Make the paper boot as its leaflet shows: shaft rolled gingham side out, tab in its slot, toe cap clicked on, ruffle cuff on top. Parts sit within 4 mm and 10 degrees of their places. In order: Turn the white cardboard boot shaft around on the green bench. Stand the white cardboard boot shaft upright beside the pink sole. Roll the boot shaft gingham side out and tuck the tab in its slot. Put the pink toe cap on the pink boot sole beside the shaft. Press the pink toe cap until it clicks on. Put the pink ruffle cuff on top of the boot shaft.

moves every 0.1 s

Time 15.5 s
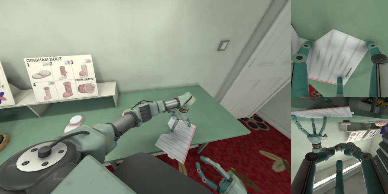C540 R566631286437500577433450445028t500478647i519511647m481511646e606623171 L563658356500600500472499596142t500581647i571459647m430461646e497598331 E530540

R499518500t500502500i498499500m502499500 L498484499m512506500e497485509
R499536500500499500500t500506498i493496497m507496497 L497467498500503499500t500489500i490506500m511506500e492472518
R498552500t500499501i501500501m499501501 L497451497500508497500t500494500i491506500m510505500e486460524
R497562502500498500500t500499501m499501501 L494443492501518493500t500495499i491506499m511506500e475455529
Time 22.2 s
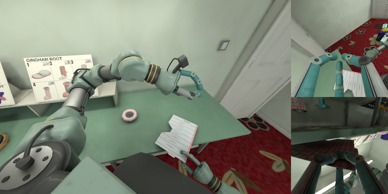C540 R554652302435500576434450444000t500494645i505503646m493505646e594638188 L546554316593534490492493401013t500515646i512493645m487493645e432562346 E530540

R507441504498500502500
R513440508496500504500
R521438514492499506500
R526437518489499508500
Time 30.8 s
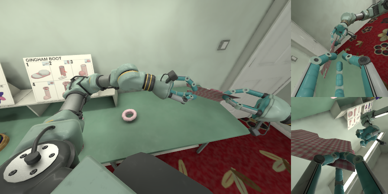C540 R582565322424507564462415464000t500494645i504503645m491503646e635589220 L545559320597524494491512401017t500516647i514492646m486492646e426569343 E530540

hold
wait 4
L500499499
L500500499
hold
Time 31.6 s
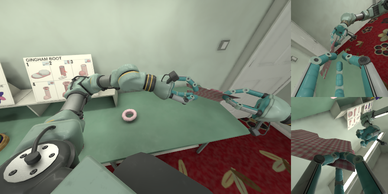C540 R582565322424507564462415464000t500494645i504503645m491503646e636589220 L546559320597524494491512401017t500516647i514492646m486492646e426570344 E530540

hold
hold
hold
L504501497501500500500
L510503496502499500500
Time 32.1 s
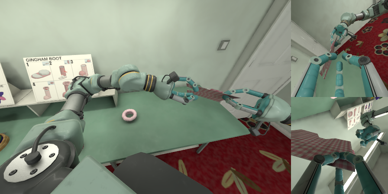C540 R582565322424507564462415464000t500494645i504503645m491503646e636589220 L546559320597524495491512401017t500516647i514492646m486492646e427570344 E530540

L520507495502498499500
L529510494503497499500
L533512496503497498500
L532512498
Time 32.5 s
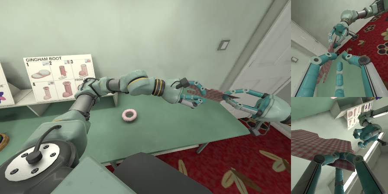C540 R582565322424507564462415464000t500494645i504503645m491503646e636589220 L553562319597523497494514401017t500516647i514492646m486492646e436573346 E530540

L525509501
L517505503
L510499502
L506492500
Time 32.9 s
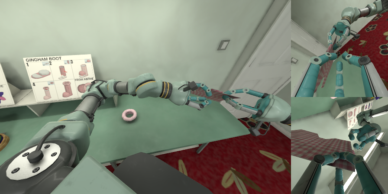C540 R582565322424507564462415464000t500494645i504503645m491503646e635589220 L560564319597522498495516401017t500516647i514492646m486492646e443577347 E530540

L505488499
L505486499
L507487499
L510488500
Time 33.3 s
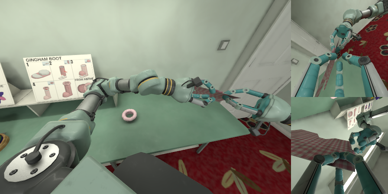C540 R582565322424507564462415464000t500494645i504503645m491503646e635589220 L562561320597522498495516401017t500516647i514492646m486492646e445574347 E530540

L512490501
L513492502
L514496502501500500500
L514499502
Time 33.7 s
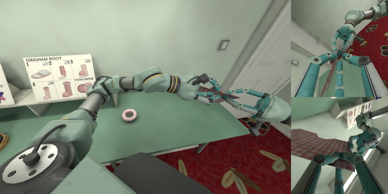C540 R582565322424507564462415464000t500494645i504503645m491503646e635589220 L566559320597523498495516401016t500516647i514493646m486492646e450573348 E530540

L513503502
L511505501i501498501
L509508500
L507509499i501496502
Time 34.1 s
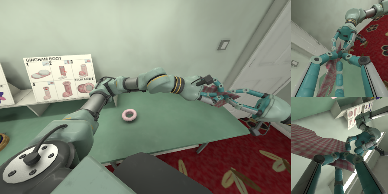C540 R583565322424507565462414465000t500494645i503503645m490502646e635589220 L570561321597522498495517402016t500516647i515495646m486492646e453574348 E530540

L504508499i500495502
Li500494502
Li499493502
hold
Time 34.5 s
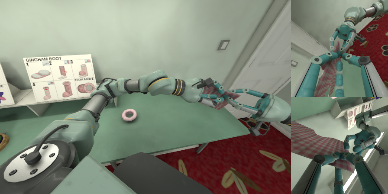C540 R583565322424507565462414465000t500494645i503503645m490501646e635589220 L571562320597522498495517402016t500516647i514493647m486492646e454575348 E530540

Li500493501
hold
L499497500
L498495501
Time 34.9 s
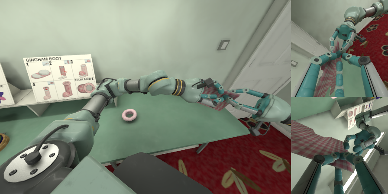C540 R583565322424507565462414465000t500494645i503504645m490501646e635589220 L571562320597522498495517402017t500516647i514492647m486492646e454575348 E530540

L493491504
L487489508
L478490514
L470493518
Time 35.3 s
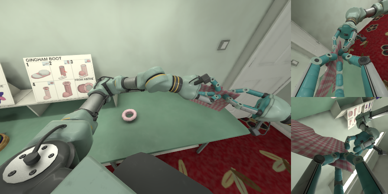C540 R582565322424507565462414465000t500494645i503504645m490501646e635589220 L567560323597523498495516402016t500516647i512492646m486492646e451573348 E530540

L462497522499501499500i503494502
L457500525499503499500i503495501
L455502526499505498500
L457503526499506497500i502499500
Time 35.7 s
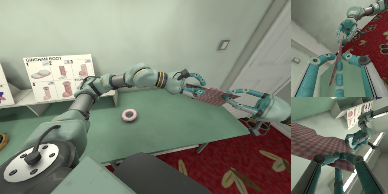C540 R582565322424507564462415464000t500494645i503504645m490502646e636589220 L555560330597522495492516402019t500516647i515487647m486492646e436572346 E530540

L464503522499505497500i500503500
L473502517498504498500i499504499e467495489
L483500510i499504499
hold
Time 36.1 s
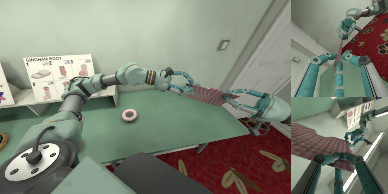C540 R582565322424507564462415464000t500494645i503504645m490502646e636589220 L547561335598520491488514402018t500516647i515491647m486492646e423571342 E530540

Li499501500
hold
hold
hold
R499499499501500500500 L495499502501500500500t500504500i503499500m497498500
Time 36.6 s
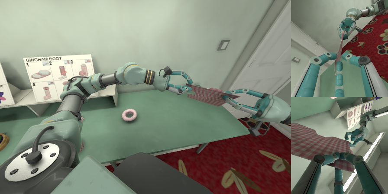C540 R582565322424507564462415464000t500494645i503504645m490502646e636589220 L547561336598520490488514402017t500516647i514491647m486492646e422570342 E530540

L490499504
R499499499503500500500 L481498507
R499499499504500499500 L473496507499499502500t500499500i499500500m499500500
R499499499505500499500 L469491499495498505500t500493498i492504497m507504498
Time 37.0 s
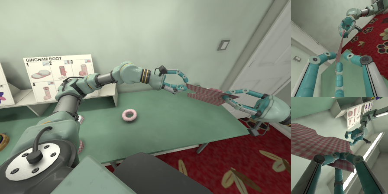C540 R582565322424505564462416462000t500494645i503504645m490502646e635590220 L541561338597520491488514402023t500519647i516491647m483490646e418570340 E530540

R499499499505500499500 L469487487490497508500t500497500i497501500m502501500
R499499499505500500500 L479485474487497510500t500494498i492504497m507504497
R499499498505500500500 L492486464486497511500t500489495i486508492m514508492
R499500498505500500500 L512489460t500501501i502499501m499500501
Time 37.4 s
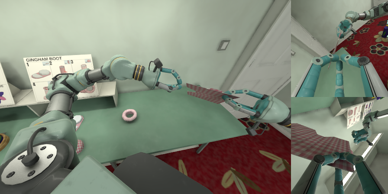C540 R582565322424502564462418458000t500494645i503504645m490502646e635592220 L536558331595529491490501400000t500510643i506496642m493496642e413565338 E530540

R500500498505500499500 L528492460
L533496466498499503500
R500499499503500500500 L530497474500499501500
L519498483
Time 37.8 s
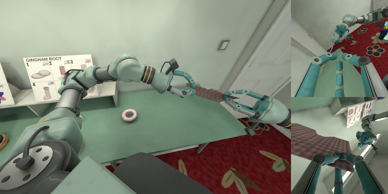C540 R582566322424500565461420455000t500494645i503504645m490502646e634593220 L544557322594532491491497400016t500516647i514492646m486492646e424562343 E530540

R498498499501500500500 L509498490501500500500
R498498499
hold
hold
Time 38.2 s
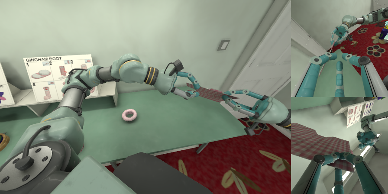C540 R582565322424500565461420454000t500494645i503504645m490502646e634594220 L546556320594532491491498400016t500516647i514492646m486492646e427561345 E530540

L500499499
L501499499
L505501498
L510503497
L520507496
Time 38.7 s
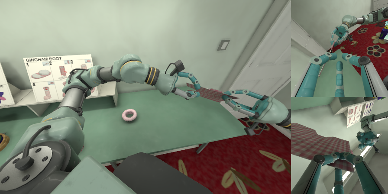C540 R582565322424500565461420454000t500494645i503504645m490502646e634594220 L547557320594532491491498400016t500516647i514492646m486492646e429562345 E530540

L528511495499500501500e530505509
L532513497
L531513499
L524510501
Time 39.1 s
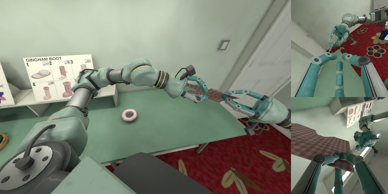C540 R582566322424500565461420454000t500494645i503504645m490502646e634594220 L556561319594533491491497400016t500516647i514492646m486492646e438563347 E530540

L516506502
L509499502
L506493501
L505490501
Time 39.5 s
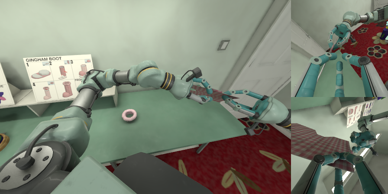C540 R582565322424500565461420454000t500494645i503504645m490502646e634594220 L560562320594533491491497400016t500516647i514492646m486492646e442564348 E530540

L507488500
L509489501
R499499499 L511489501
L513492503
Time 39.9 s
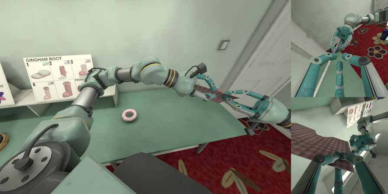C540 R582565322424500565461420454000t500494645i503504645m490502646e634594220 L562559321594533491491497400016t500516647i514492646m486492646e445562349 E530540

L514495502
L515499502
L514502501i501499501
L513504500
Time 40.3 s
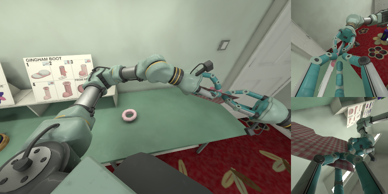C540 R582566322424500565461420454000t500494645i503504645m490502646e634594220 L567558322594533491491497400016t500516647i514493646m486492646e449561349 E530540

L510507499i502498501
L507508498
L505509496
L502507497i499499500
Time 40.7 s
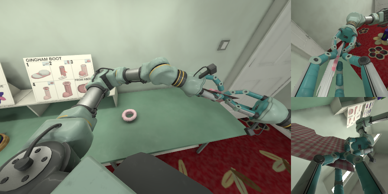C540 R582566322424500565461420454000t500494645i503503645m490502646e634594220 L570561322594533491491497400018t500516647i516491647m486492646e452563349 E530540

hold
L499501498
Li498500499
hold
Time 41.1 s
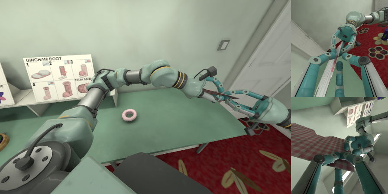C540 R582566322424500565461420454000t500494645i503503645m490502646e634594220 L571562321594533491491497400018t500516647i516491647m486492646e453564349 E530540

Li497501499
L499496500
L498494502
L494491505
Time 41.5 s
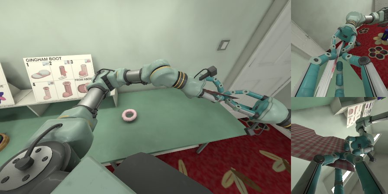C540 R582566322424500564461420454000t500494645i503503645m490502646e634594220 L571562321594533491491497400017t500516647i515491647m486492646e453564349 E530540

L489489509i498501499
L479491514
L471494518i499501500
L463498522500501499500i501500500
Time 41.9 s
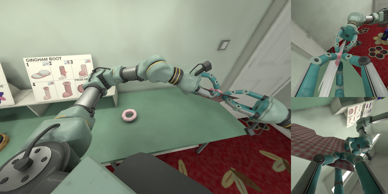C540 R582565322424500565461420454000t500494645i503504645m490502646e633594220 L566559325594533491491497400016t500516647i513492646m485493646e447562349 E530540

L459501524499503498500m500499500
L457502526498504497500
L458503526498505496500
L465503522498505497500
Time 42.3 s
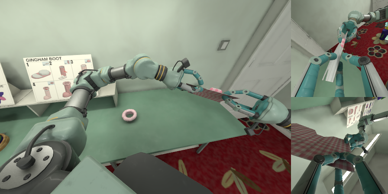C540 R582565322424500565461420454000t500494645i503504645m490502646e634594220 L554560333594531487488496401017t500516647i514492646m486492646e432564346 E530540

L473502516499504497500
L484500510
L492500504
hold
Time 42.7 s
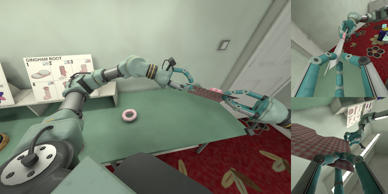C540 R582566322424500565461420454000t500494645i503504645m490502646e634594220 L548560337595528484485495401017t500516647i514492646m486492646e426567343 E530540

hold
hold
hold
L498499498502500498500t500494500i496502500m504502500
L498499498504500496500
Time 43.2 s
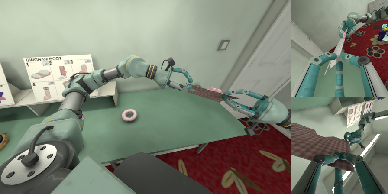C540 R582566322424500565461420454000t500494645i503504645m490502646e634594220 L547561337595527484484496401014t500514647i513492647m487492647e425567343 E530540

Lt500494500i496502500m504502500
L499499498502500498500t500494500i496503500m504502500
L499499499500500500500t500494500i496503500m504502500
L500499499498500501500t500495500i496503500m504502500
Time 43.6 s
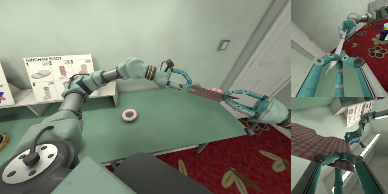C540 R582566322424500565461420454000t500494645i503504645m490502646e634594220 L547561337595525485484499401004t500508647i510494647m490494647e424568343 E530540

L500498499497500502500t500499500i500500499m505503500
L500498499496500502500t500500499i500500499m505503500
L500497499494500504500t500493496i493505496m506503496
L500497499490500507500t500484491i482511489m515509488
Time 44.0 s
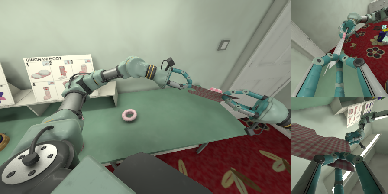C540 R582566322424500565461420454000t500494645i503504645m490502646e634594220 L547561337595527483484494401001t500507647i509495647m493496647e425568343 E530540

L501496500482501512500t500477486i473516481m524514480
L501495501473501517500t500476485i472516478m526515478e517483507
L502494502466501522500m525515479
L502494503462500525500
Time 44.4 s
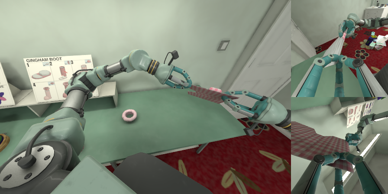C540 R582566322424500565461420454000t500494645i503504645m490502646e634594220 L548561338590536476486470406000t500504646i508495646m495496646e429564345 E530540

L502494503460500526500
L502495504459500527500
L502496504459501527500
L503496504459501527500
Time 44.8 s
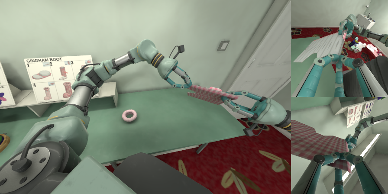C540 R582567322424500565461420454000t500494645i503504645m490502646e633594219 L548561339578545458500432427000t500504646i508495646m495496646e438559348 E530540

L503497504459501527500
L503498504459500527500
L503499504461500526500
L502500504463500525500
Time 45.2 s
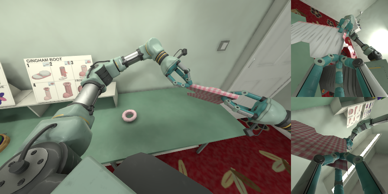C540 R582567322424500565461420454000t500494645i503504645m490502646e633594219 L549560339565543438522411461000t500504646i508495646m495496646e449557349 E530540

L502500503469500520500
L501500502477500515500
L500499501486500509500
Lt500478486
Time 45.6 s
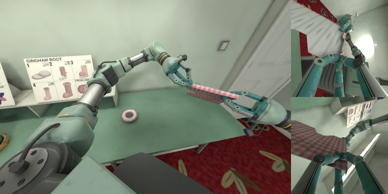C540 R582567322424500564461420454000t500494645i503504645m490502646e633594219 L549560340558535427539409487000t500504646i508495646m495496646e456557349 E530540

L498499498502500499500t500486490i480512485m517511486
L498498497510500494500t500500497i494504495m503503496
L497498496521500487500t500511500i505498500m492497501
L496497495530500480500t500512500i507496500m491496501
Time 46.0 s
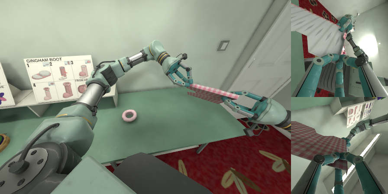C540 R582567322424500565461420454000t500494645i503504645m490502646e633594219 L549560340560539430534408478005t500510646i510495646m492496645e454557349 E530540

L495497493538500475500t500511501i506495501
L494497493543500472500e463502496
L491495494541499473500t500501500i501499500
L488494498536499476500t500498500
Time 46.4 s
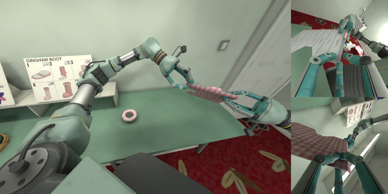C540 R582566322424500565461420454000t500494645i503504645m490502646e633594219 L548560339572546449510420441019t500518646i515491646m486492646e444557349 E530540

L484493505524499483500
R499498499 L483496514510498491500t500502500i503499500m497498500
R499494498499499501500 L488506524492496499500
R498489497497498501500 L495516532475493506500
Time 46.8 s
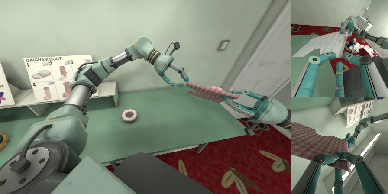C540 R582565322423500564462420454000t500494645i503504645m490502646e634594220 L544559344578544455504426433022t500519646i517491646m483491646e436558347 E530540

R497479494495495503500 L501526536459488511500
R496471492492493504500 L504532535447485514500
R494461489490491505500 L502533528440481516500
R493455487487490506500 L499534521436479516500
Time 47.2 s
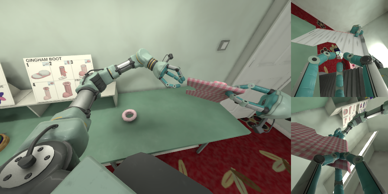C540 R581557320419502559468415459000t500494645i503504645m490502646e635589222 L545568354580529448523404482024t500520646i518490646m483490646e439566347 E530540

R492450486486489506500 L497534511434477516500e486537492
R492449485486489507500 L495536505434477515500e477537488
R492452486487489507500 L494539499436477514500
R493456488488490506500 L494540497440478512500
